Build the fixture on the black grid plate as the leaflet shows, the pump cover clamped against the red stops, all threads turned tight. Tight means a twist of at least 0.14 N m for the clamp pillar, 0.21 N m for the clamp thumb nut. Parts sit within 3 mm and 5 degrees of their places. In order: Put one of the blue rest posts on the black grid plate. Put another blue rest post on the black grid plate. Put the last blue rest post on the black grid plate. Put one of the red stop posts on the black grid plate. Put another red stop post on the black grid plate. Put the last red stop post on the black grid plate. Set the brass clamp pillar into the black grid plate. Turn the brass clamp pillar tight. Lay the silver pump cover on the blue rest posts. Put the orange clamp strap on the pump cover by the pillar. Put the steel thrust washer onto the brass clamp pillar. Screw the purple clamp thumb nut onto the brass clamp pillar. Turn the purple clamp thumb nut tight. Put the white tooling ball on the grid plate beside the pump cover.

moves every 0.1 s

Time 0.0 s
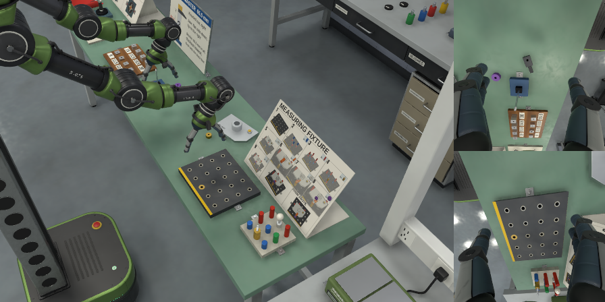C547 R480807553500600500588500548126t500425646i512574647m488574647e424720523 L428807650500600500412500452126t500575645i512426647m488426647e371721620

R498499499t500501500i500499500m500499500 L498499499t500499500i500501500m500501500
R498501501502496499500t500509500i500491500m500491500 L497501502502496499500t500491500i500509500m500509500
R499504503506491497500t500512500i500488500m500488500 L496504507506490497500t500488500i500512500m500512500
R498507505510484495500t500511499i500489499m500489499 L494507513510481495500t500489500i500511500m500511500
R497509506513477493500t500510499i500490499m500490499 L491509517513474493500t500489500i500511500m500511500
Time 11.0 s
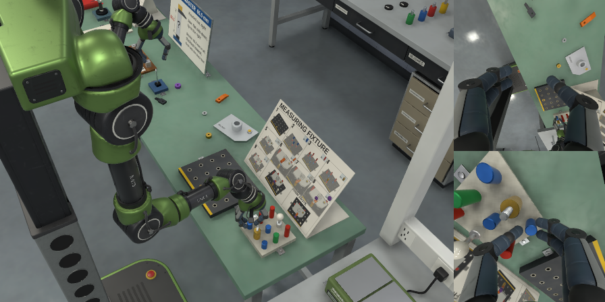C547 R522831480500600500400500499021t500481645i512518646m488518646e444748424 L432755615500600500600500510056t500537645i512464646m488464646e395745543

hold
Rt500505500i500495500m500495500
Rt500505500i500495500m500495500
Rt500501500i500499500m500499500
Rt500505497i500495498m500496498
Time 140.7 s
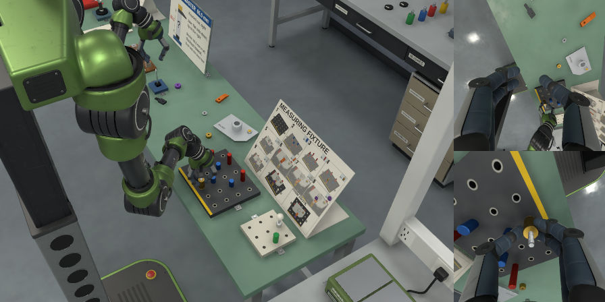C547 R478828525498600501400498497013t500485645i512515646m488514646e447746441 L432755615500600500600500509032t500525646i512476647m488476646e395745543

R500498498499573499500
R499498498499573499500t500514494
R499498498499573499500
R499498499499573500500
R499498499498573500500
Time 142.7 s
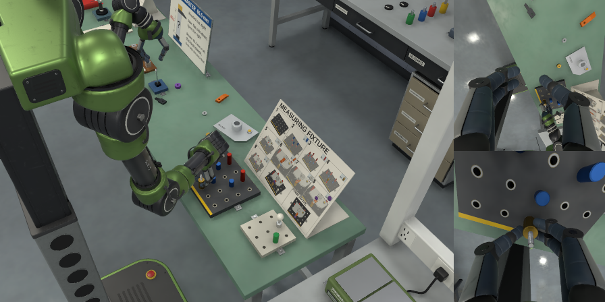C547 R477829525501600497577498436012t500484645i512514646m488513646e454746443 L432755615500600500600500509032t500525646i512476647m488476646e395745543

R501498501502574500500
R501497500502572500500
R501497500503561500500
R501498500503546499500
R500498500503529499500
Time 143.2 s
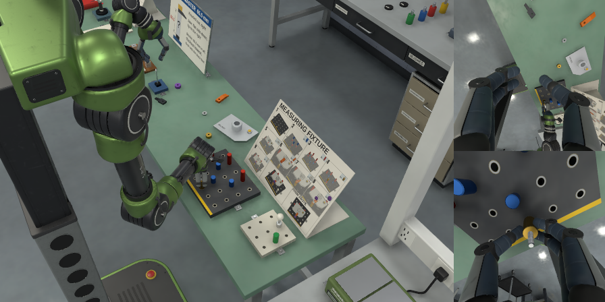C547 R477829525499600498505498400012t500484645i512514646m488513646e447747432 L432755615500600500600500509032t500525646i512476647m488476646e395745543

hold
Rt500514495i500491497m500493498
R500498500t500511496i500493498m500495498
hold
Ri500492497m500493498
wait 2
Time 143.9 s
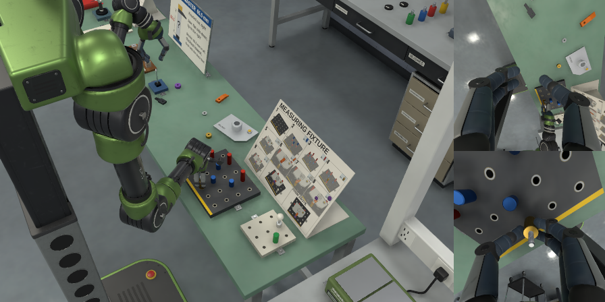C547 R477828525499600499496499400013t500485645i512515647m488514647e447748431 L432755615500600500600500509032t500525646i512476647m488476646e395745543

R500498499
R501497499
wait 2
Rt500512495i500490496m500491496
Rt500513495i500488496m500490496
Rt500515494i500487495m500489496
hold
R500497500500499500500t500508497i500493498m500494498
R500497500500496500500t500501500i500499500m500499500
R500498499500485500500t500498500i500501500m500501500
R500498499500468500500t500497500i500502500m500502500
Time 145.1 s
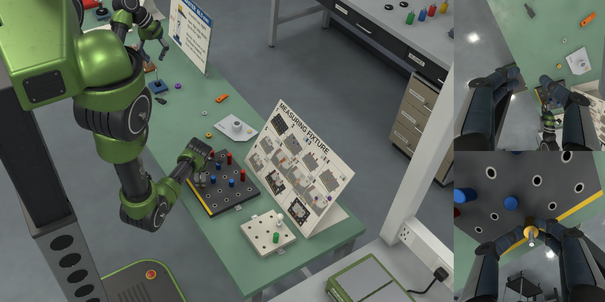C547 R477828525499600499498499400015t500484645i512516647m488515647e447747431 L432755615500600500600500509032t500525646i512476647m488476646e395745543

R499499498500451500500t500496499i500503499m500503499
R499499499501439500500i500504500m500504500
R499499499501432501500t500498500i500503500m500503500
R499499499501429501500m500502500
R498498499501427501500m500502500
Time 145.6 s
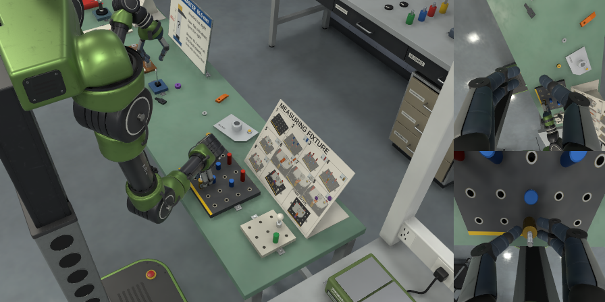C547 R478828525501600499569498427024t500479645i512520647m488519647e452746439 L432755615500600500600500509032t500525646i512476647m488476646e395745543

R498498498501427502500
R498498498500427502500
R499499498499428501500t500499501
R499499498499428501500
R499499497499428501500t500499500
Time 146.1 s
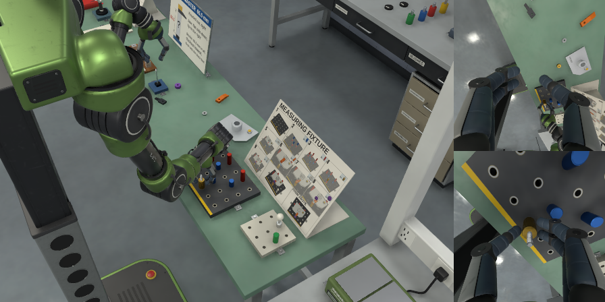C547 R477828525502600501599498515025t500478646i512520647m488521647e459742454 L432755615500600500600500509032t500525646i512476647m488476646e395745543

R500498497498428501500
R500498497498427500500
R500498498498427500500
R500499498499428500500
R500499498499428500500
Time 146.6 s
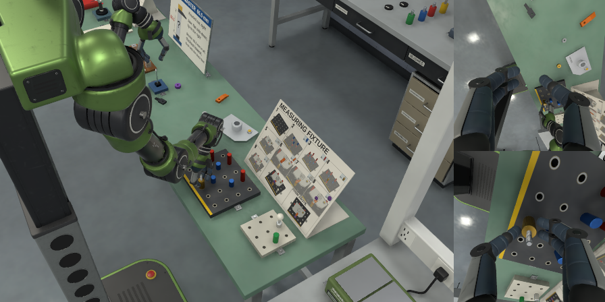C547 R478828525500600501544499590026t500478645i512520647m488521647e459738465 L432755615500600500600500509032t500525646i512476647m488476646e395745543

R500499498499428500500
R500499498499428499500
R500499498499428499500
R500499498499427499500
R500499499500427499500
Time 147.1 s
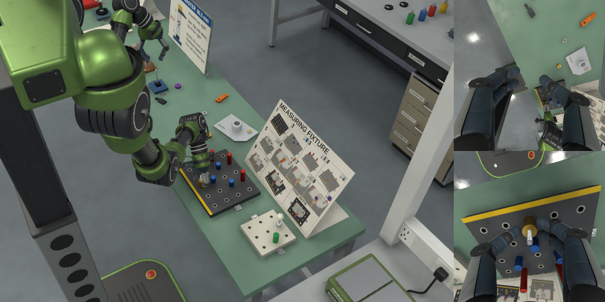C547 R478828525499600501452499588026t500478645i512520647m488521647e452740461 L432755615500600500600500509032t500525646i512476647m488476646e395745543

R500499499500427499500
R500499499500428499500
R500499499500428499500
R500499499500428499500
R500499499501431499500
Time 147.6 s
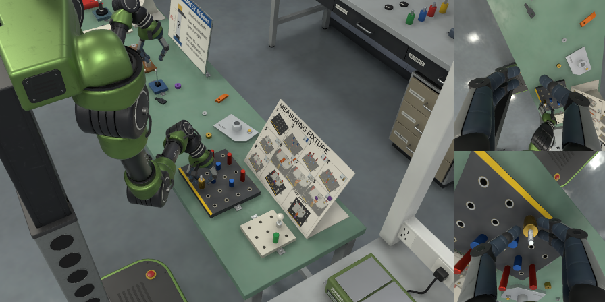C547 R478828525498600500401498511026t500478645i512520647m488521647e448745446 L432755615500600500600500509032t500525646i512476647m488476646e395745543

R500499499501444499500
R500499499502459499500
R500499499502476499500
hold
R499499499
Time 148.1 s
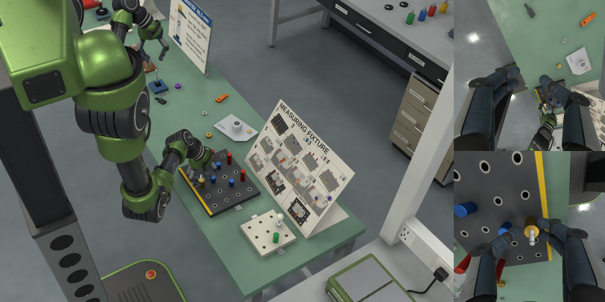C547 R478828525500600500409500458026t500478645i512520647m488521647e447747437 L432755615500600500600500509032t500525646i512476647m488476646e395745543

hold
R499499499500500500500
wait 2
R500500499500502500500t500504500i500494500m500494500
R499500498500504500500
R499500498500510500500t500504501i500494500m500494500
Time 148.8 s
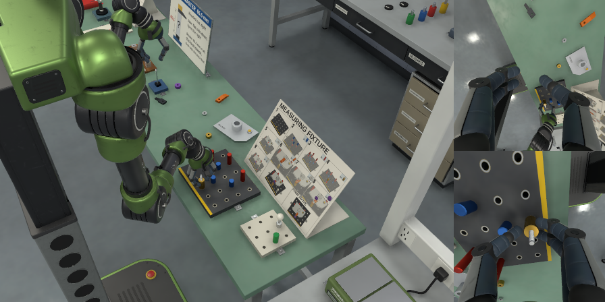C547 R478828525500600500409500459020t500481645i512518647m488517647e447747437 L432755615500600500600500509032t500525646i512476647m488476646e395745543

R500500498500518500500t500504500i500500499m500499499
R500500499500535500500t500505500
R500500498500553500500t500506498i500494498m500494498
R500500498500566500500t500510496i500489497m500488497
R500499498500573500500t500515493i500485495m500486495
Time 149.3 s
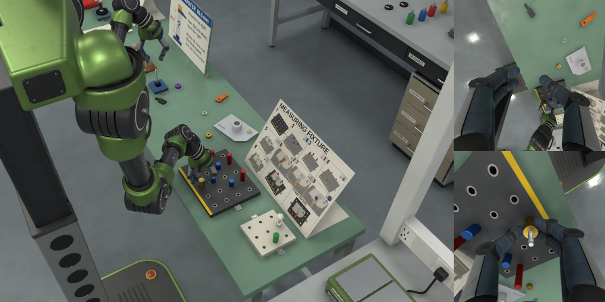C547 R478828525499600501400499505014t500484645i512515646m488514646e448746444 L432755615500600500600500509032t500525646i512476647m488476646e395745543

R500498498499576499500i500487496m500488496
R500498498499577500500t500515493
R499498498499577500500
R499498498499577500500
R499498498499577500500
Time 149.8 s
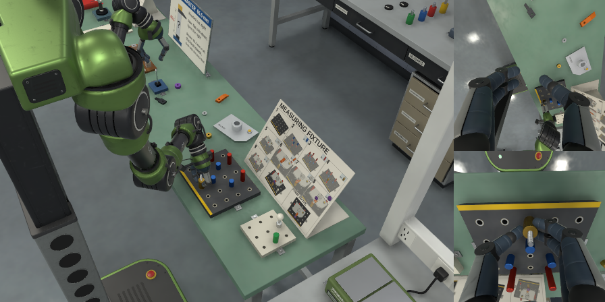C547 R478828525500600502452498587012t500484645i512513646m488513646e452741460 L432755615500600500600500509032t500525646i512476647m488476646e395745543

R499498498498577501500
R499498498499577501500
R499498499499577501500
R499498499499578501500
R499498499500578501500
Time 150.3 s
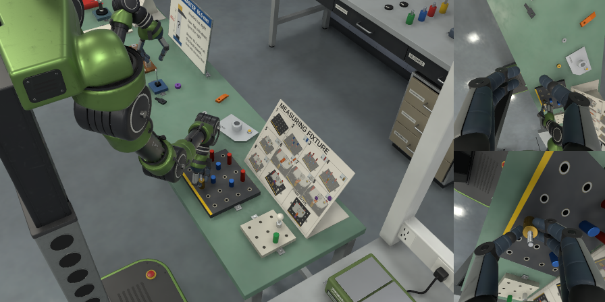C547 R477828524502600501549499587012t500484645i512514646m488513646e458738465 L432755615500600500600500509032t500525646i512476647m488476646e395745543

R499498500500578501500
R499498500501578501500
R499498500501578501500
R499498500501578501500
R499498500501578501500
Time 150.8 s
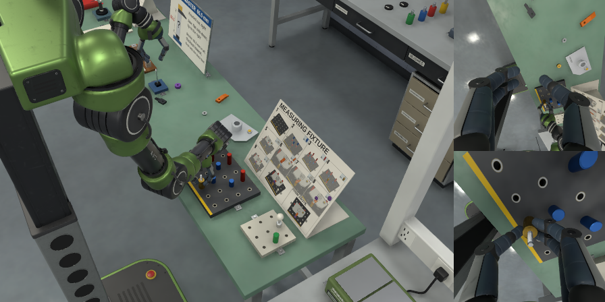C547 R477828525502600499600498504012t500484645i512513646m488513646e458742453 L432755615500600500600500509032t500525646i512476647m488476646e395745543

R500499498500479500500
hold
Ri500494497m500485494
hold
Ri500491496m500488495
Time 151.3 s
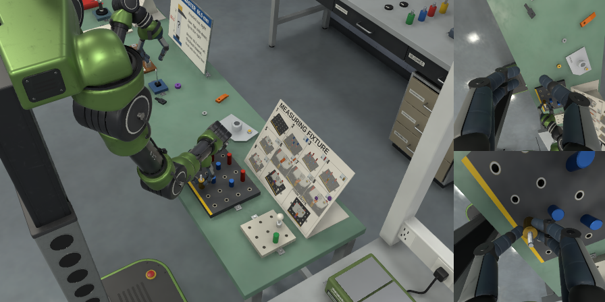C547 R477828525503600499599498513012t500484645i512512646m488513646e458742454 L432755615500600500600500509032t500525646i512476647m488476646e395745543

Rt500523489i500484493m500482493
Rt500529485i500479490m500478490
R500500497501494501500t500529484i500479489m500478489
R499500496502497502500
R499499496502502503500i500478489
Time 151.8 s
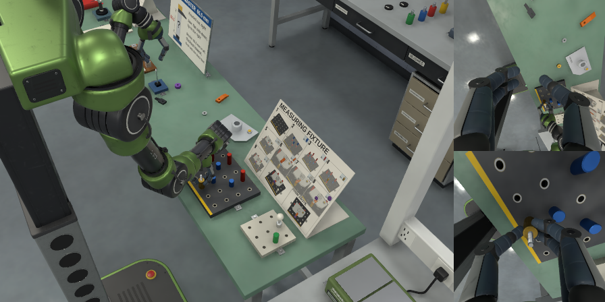C547 R477828525502600499598499518011t500485644i512512646m488513646e459742455 L432755615500600500600500509032t500525646i512476647m488476646e395745543

R499499496501507503500
R499499496501509502500
R499499496500510501500
R499499496501511500500
R499499496500511500500
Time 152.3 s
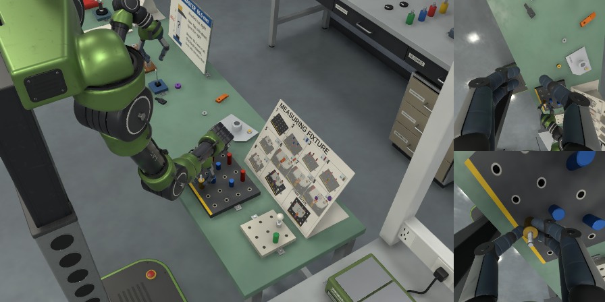C547 R477828525500600500600500508011t500485644i512512646m488514646e458742453 L432755615500600500600500509032t500525646i512476647m488476646e395745543

R499499496500511500500
R500499496500509501500
R500499498500500500500m500475488
hold
hold
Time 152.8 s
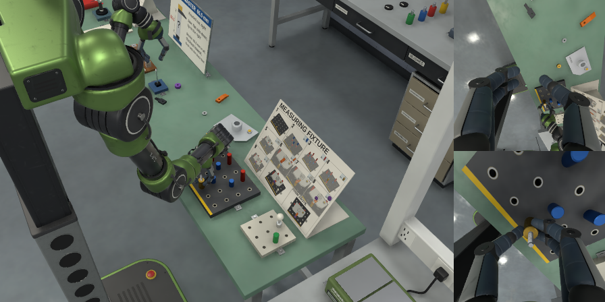C547 R477828525500600500600500502011t500485644i512512646m488514646e458743452 L432755615500600500600500509032t500525646i512476647m488476646e395745543

hold
hold
R500499499500500500500
hold
hold
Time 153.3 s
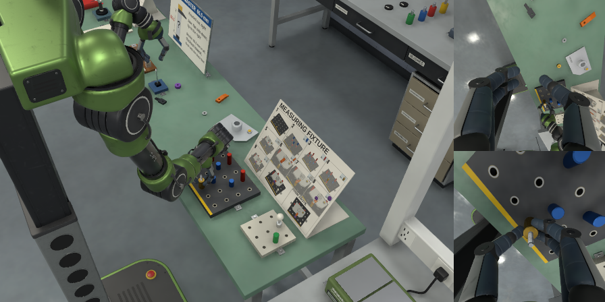C547 R477828525500600500600500504011t500485644i512512646m488514646e458742453 L432755615500600500600500509032t500525646i512476647m488476646e395745543

hold
hold
R500499499500500500500
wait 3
Rt500519491i500485493m500484493 Lt500506500i500494500m500495500
R500499498501502501500t500505499i500496499m500496499 Lt500512500i500488500m500488500
Rt500499500i500501500m500501500
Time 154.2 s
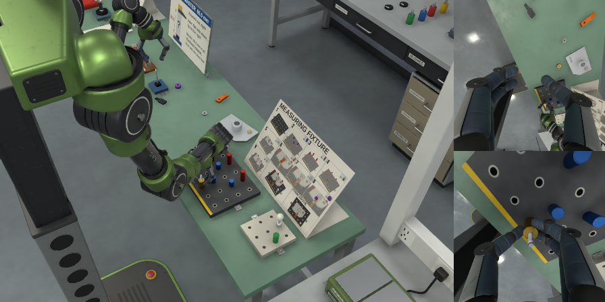C547 R477828525501600500600499505012t500484644i512512646m488514646e458742453 L432755615500600500600500509038t500528646i512474647m488473647e395745543

Rt500498500i500502500m500502500 Lm500493500
Rt500497500i500504500m500503500
R499499498500501500500t500496500i500507500m500506500
Rt500494500i500509500m500506500
Rt500497500i500508500m500504500
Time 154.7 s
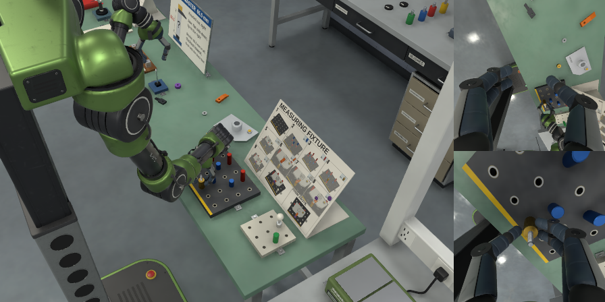C547 R477828525500600500600500503025t500478645i512519646m488521647e458743452 L432755615500600500600500509055t500537646i512465647m488464647e395745543

Ri500504500
Ri500500501
hold
Ri500499500
hold
Rt500500501
R500496499501500500500 L502498498
R500485498502500499500 L512496497500501500500
R500471497505500498500 L526496496500503500500
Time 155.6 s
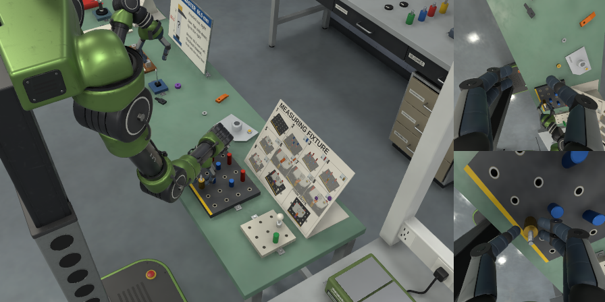C547 R477828525500600501600500502028t500477646i512522646m488522647e458743452 L432755615500600500600500509055t500537646i512465647m488464647e395745543

R502456493512500494500 L547501494500506500500
R505449488519498491500 L565508492500508500500
R506453484522490488500 L579513490500510500500
R508460481521482485500 L586516490500511500500
R511466478518474481500 L589518489500511499500
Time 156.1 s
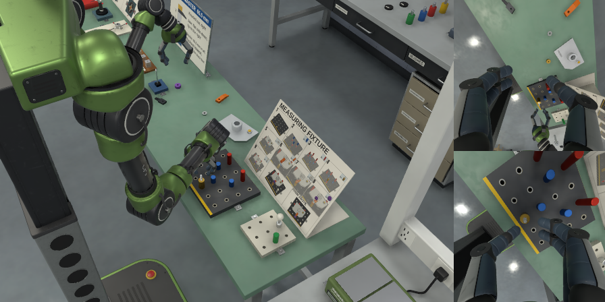C547 R479811522510597523599488509028t500477646i512522646m488522647e450747435 L456757613499600500600501499055t500537646i512465647m488464647e403743547

R514469474515468478500 L590519490500511499500
R517470470511465475500 L590519490501511499500
R520470467506464473500 L589518490501511499500
R521470465501464472500 L588519490501511499500
R522470464497464471500 L584520490500510498500
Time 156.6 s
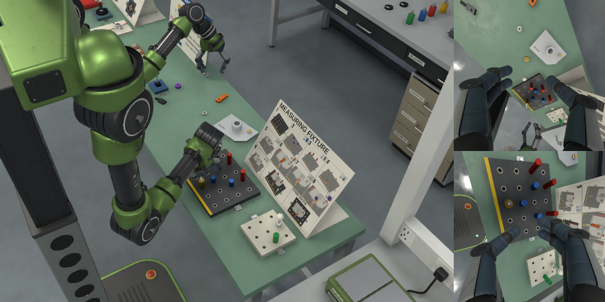C547 R486799512524586545577455545028t500477646i512522646m488522647e442748421 L490765610499600500599501484055t500537646i512465647m488464647e418737553

R523470464492464471500 L571522491500509498500
R523469464489465471500 L554524493500507499500
R523469464485466472500 L534523496
R523469464482466473500 L518520498501502499500
R523469465480467474500 L507513498
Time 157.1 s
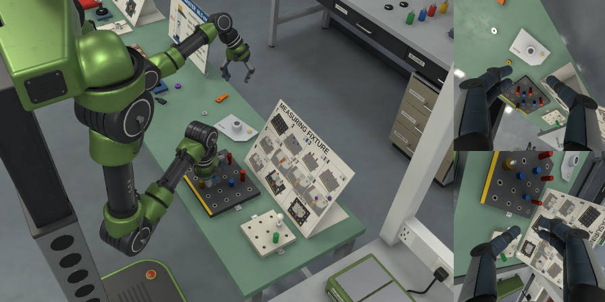C547 R496787498533581548527443578028t500477646i512522646m488522647e437747413 L511774608499600499597501475055t500537646i512465647m488464647e430730556

R523469465478467476500 L502507499
R524469465477466478500
R525469465475466481500
R525469465473465484500
R524469466472465489500
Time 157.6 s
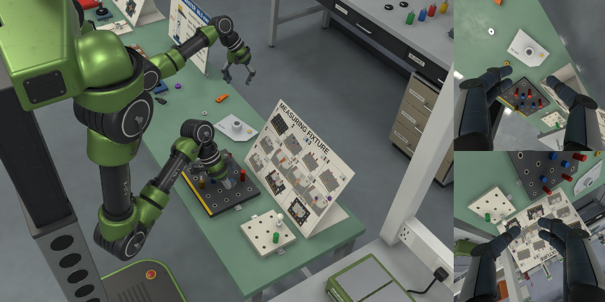C547 R505775485536585539474468591028t500477646i512522646m488522647e435746410 L512776608500600500597500475055t500537646i512465647m488464647e430730556

R524470467471465494500
R524471469471465500500
R523473471471466507500
R522474473472467512500
R520475475473468516500
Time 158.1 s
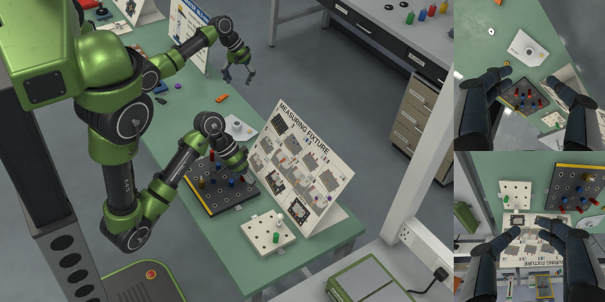C547 R514765473521596520434499575028t500477646i512522646m488522647e438747418 L512776608500600500597500475055t500537646i512465647m488464647e430730556

R519477477477470517500
R516480479482474514500
R512484482489479510500
R507489487494486505500
hold
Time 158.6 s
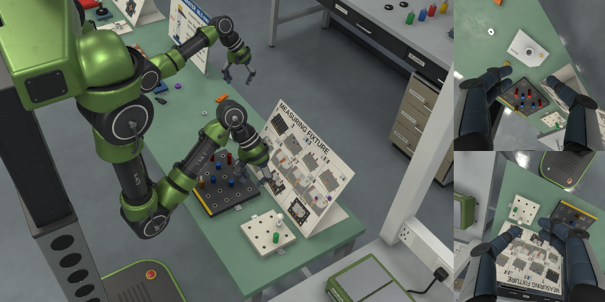C547 R520758466501600501413500549028t500477646i512522646m488522647e448748428 L512776608500600500597500475055t500537646i512465647m488464647e430730556

hold
hold
hold
hold
hold
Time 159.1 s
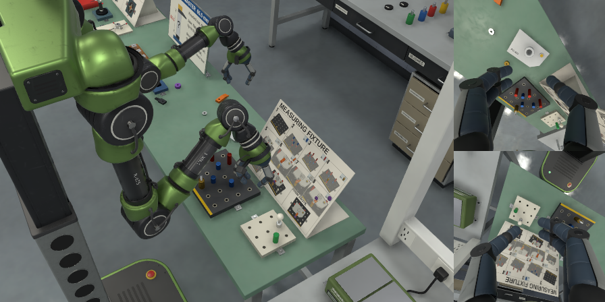C547 R521757465500600500412500547028t500477646i512522646m488522647e448748428 L512776608500600500597500475055t500537646i512465647m488464647e430730556

hold
R498501499
hold
hold
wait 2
R499502500 L499501499
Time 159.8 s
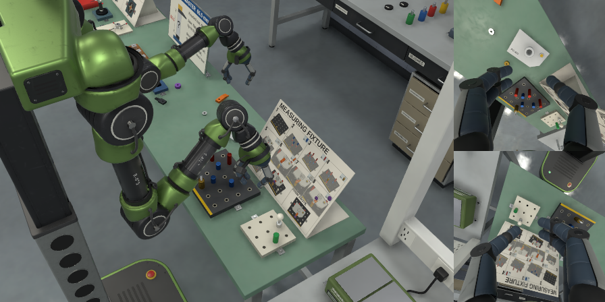C547 R520758465500600500412500547028t500477646i512522646m488522647e448748428 L512776608500600500597500475055t500537646i512465647m488464647e430730556

R499506500e502506502 L499505499e501505501
R499512499e502513502 L499512499e501512501
R499520499e502521502 L499519499e501520501
R499526499e501526501 L500526499e501525501
R499533499e500529500 L500532499e501528501
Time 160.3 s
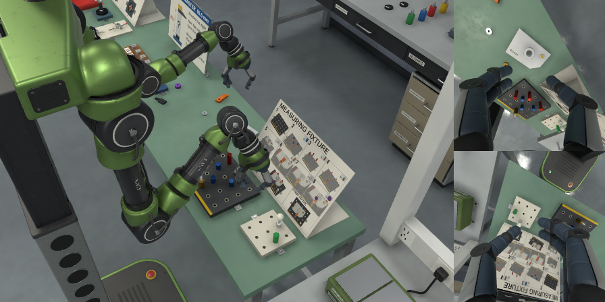C547 R520764465500600500412500547028t500477646i512522646m488522647e448753428 L512783608500600500597500475055t500537646i512465647m488464647e430735556

R499536499e499530499 L500535499e501529501
R499534499e500530500 L499534499e501530501
R499532499e501530501 L499531499e501529501
R499530499e502530501 L499529499e501529501
R499530499e502530501 L499529499e501529501
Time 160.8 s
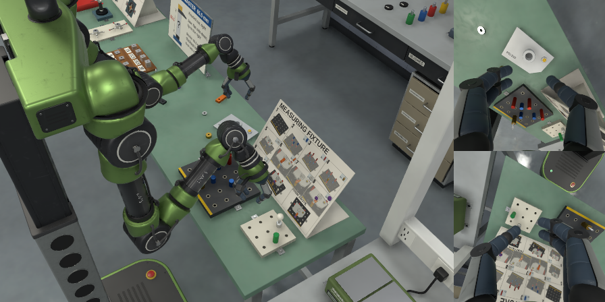C547 R520777465500600500412500547028t500477646i512522646m488522647e447764427 L512795608500600500597500475055t500537646i512465647m488464647e430747556

R499530499e502530501 L499529499e501529501
R499528499e502530502 L499528500e501529501
R499528499e502530502 L499528500e501529501
R499529499e502530501 L499529500e501529501
R499530499e502530501 L499529499e501529501
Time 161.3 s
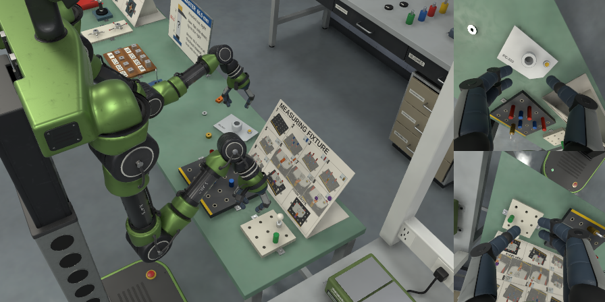C547 R520788465500600500412500547028t500477646i512522646m488522647e447776427 L512807608500600500597500475055t500537646i512465647m488464647e430759556

R499530499e502530501 L499530499e501529501
R499530500e502530502 L499529499e501529501
R499529500e502530502 L499529499e501529501
R499529500e502530502 L499529499e501529501
R499527499e503530502 L499527499e501529501
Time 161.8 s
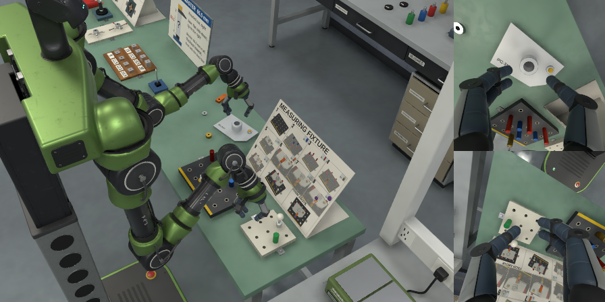C547 R520800465500600500412500547028t500477646i512522646m488522647e447788427 L512819608500600500597500475055t500537646i512465647m488464647e430770556

R499523499e505530504 L500523499e501529501
R500517499e504523504 L500516499e502522501
hold
R500504499
R499501499500500500500
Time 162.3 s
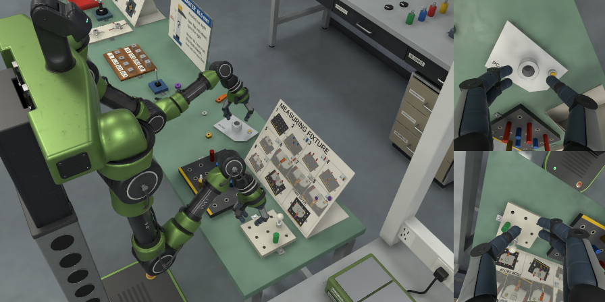C547 R520805465500600500412500547028t500477646i512522646m488522647e448796428 L512824608500600500597500475055t500537646i512465647m488464647e430778556

hold
hold
hold
L499508499
L498516499
L498523498
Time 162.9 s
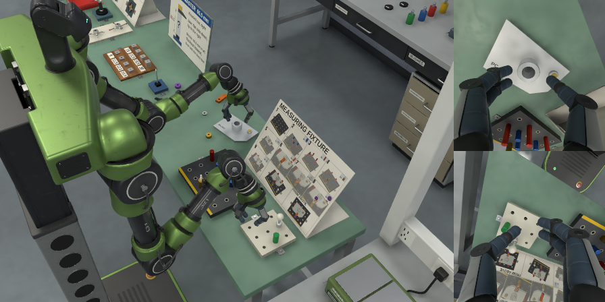C547 R520805465500600499412500547028t500477646i512522646m488522647e448796428 L512827608500600500597500475055t500537646i512465647m488464647e430778556

L498525499
L499523499
L499519499
L499512499
L499506499
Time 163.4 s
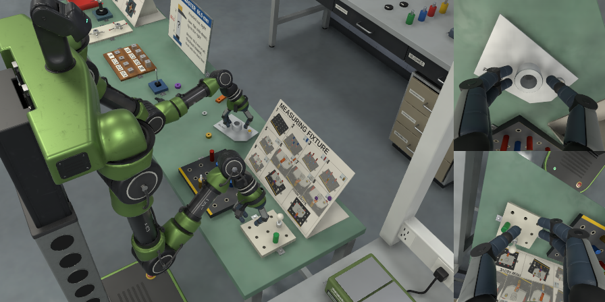C547 R520805465500600500412500547028t500477646i512522646m488522647e448796428 L512834608500600500597500475055t500537646i512465647m488464647e429779556

hold
hold
hold
Lt500496500i500505500m500504500
Lt500495500m500505500
Lt500495500i500506500m500505500
